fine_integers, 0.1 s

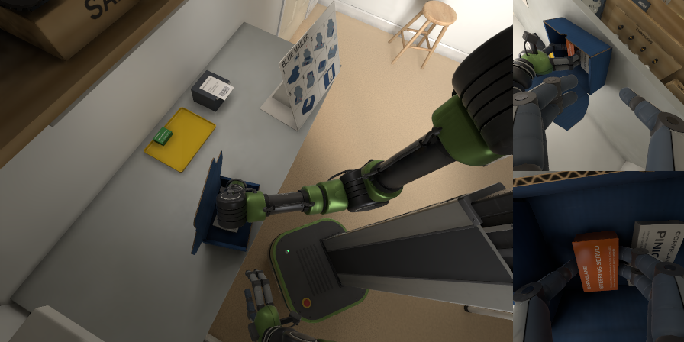R 401 -354 824, 6 -4 -100, 53 85 0, 40, tips 0 -29 145, 12 28 146, -12 28 146. L 428 -101 930, 3 -76 -64, 36 61 -71, 52, tips 0 35 146, 12 -33 146, -12 -34 147. Base. Camera 459 -156 1617, -21 -33 -92, -94 33 9
40058,-35419,82437,8394,29515,-351,3995,0,-2890,14507,1151,2812,14631,-1152,2818,14613,42825,-10053,92992,4729,26502,-12240,5158,0,3505,14593,1151,-3333,14607,-1152,-3394,14658,0,0,0

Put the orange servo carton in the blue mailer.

39984,-35443,82287,8387,29520,-277,3838,0,-2944,14508,1151,2864,14630,-1151,2870,14612,42826,-10069,92988,4735,26509,-12228,5147,0,3568,14604,1151,-3339,14639,-1151,-3461,14634,-5,2,0
